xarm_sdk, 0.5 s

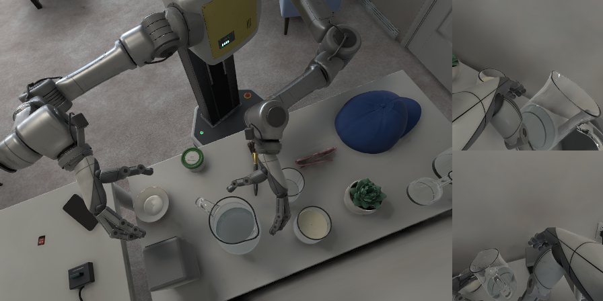R 477 -557 247, 52 54 -66, 72 -69 0, 104, tips 8 -16 129, 25 118 132, 6 119 132, -11 119 128. L 617 -391 118, 2 -86 -51, -98 -10 14, 104, tips 8 21 127, 25 -123 129, 7 -123 129, -11 -124 126. Camera 740 -468 773, -39 19 -90, 65 75 -13
right.set_servo_cartesian([476.7, -556.7, 247.0, -179.6, -48.4, 45.9])
right.set_gripper_position(850)
right.move_thumb(8.1, -15.9, 129.4)
right.move_index(24.5, 118.2, 132.0)
right.move_middle(6.4, 118.6, 132.3)
right.move_ring(-11.3, 119.3, 128.0)
left.set_servo_cartesian([617.2, -390.8, 117.6, 164.4, -58.0, -70.7])
left.set_gripper_position(850)
left.move_thumb(7.6, 20.6, 127.0)
left.move_index(24.8, -122.7, 128.6)
left.move_middle(6.5, -123.3, 129.5)
left.move_ring(-11.3, -124.0, 125.5)

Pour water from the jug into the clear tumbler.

right.set_servo_cartesian([476.7, -556.3, 247.2, -179.6, -48.4, 45.9])
right.move_thumb(8.1, -16.6, 129.5)
right.move_index(24.5, 118.6, 131.8)
right.move_middle(6.3, 118.0, 132.3)
right.move_ring(-11.2, 118.8, 128.4)
left.set_servo_cartesian([622.8, -437.7, 104.9, 165.0, -58.3, -70.7])
left.move_thumb(7.6, 20.9, 126.9)
left.move_index(24.8, -122.9, 128.5)
left.move_middle(6.5, -123.5, 129.6)
